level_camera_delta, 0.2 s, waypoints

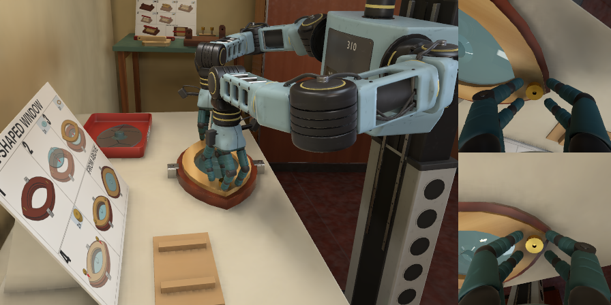R -42 433 1121, 0 100 0, 13 0 99, 33, tips 18 -25 131, 19 24 131, -19 24 131, -19 -27 131. L 3 432 838, 0 100 0, 59 0 -81, 33, tips 19 25 131, 19 -24 131, -19 -25 131, -19 24 131. Base. Camera 493, 1 40 92, 100 -3 0

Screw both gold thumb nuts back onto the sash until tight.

R499480499500500500499t500501500i500500500m500499500r500502500 L500478500500500500501t500500500i500499500m500500500r500500500 B500500500
